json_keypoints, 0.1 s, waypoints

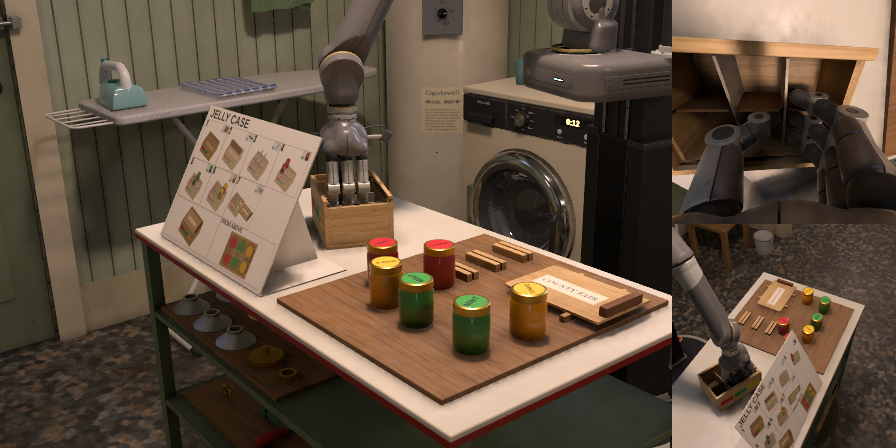R 622 23 71, 4 9 -99, 14 98 10, 11, tips 0 -18 176, 30 16 177, 0 16 178, -30 16 178. Base. Camera 1110 1615 610, -27 -91 -33, -95 29 -4
{"arm": {"points": [618.0, 12.0, 190.6, 620.2, 8.2, 69.7, 624.5, 38.4, 72.7], "thumb": [0.0, -17.8, 175.7], "index": [30.3, 16.3, 177.5], "middle": [0.0, 16.1, 177.7], "ring": [-30.3, 16.4, 178.0]}, "base": [0.0, 0.0, 0.000]}

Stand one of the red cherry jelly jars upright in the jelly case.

{"arm": {"points": [618.2, 12.0, 190.9, 620.2, 7.1, 69.9, 624.9, 39.6, 73.1], "thumb": [0.0, -19.1, 175.8], "middle": [0.0, 15.9, 177.8], "ring": [-30.3, 16.2, 177.8]}}
